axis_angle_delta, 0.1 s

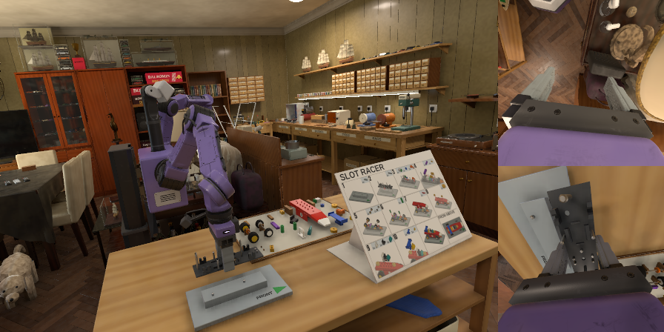R 129 -696 70, 0 1 -100, 3 100 1, 53. L 417 403 288, 0 0 -100, 0 100 0, 94. Base. Camera -35 -1340 492, 36 90 -24, 91 -39 -9

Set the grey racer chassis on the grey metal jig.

right position: -1.4 -1.9 -0.6; rotation: -1.00 0.09 0.00 0.5; gripper: 4.2
left position: 0.0 0.1 0.0
base: 0.0 0.0 0.0
